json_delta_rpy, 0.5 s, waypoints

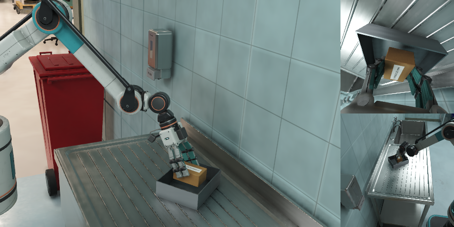R 693 -482 85, 27 -40 -88, 82 57 -1, 66. Camera 86 -1537 760, 42 83 -36, 90 -44 4

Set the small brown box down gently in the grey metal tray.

{"arm": {"position": {"x": -0.1, "y": 0.4, "z": -36.4}, "rotation": {"roll": 0.1, "pitch": 0.0, "yaw": 0.0}, "grip": 0.49}}
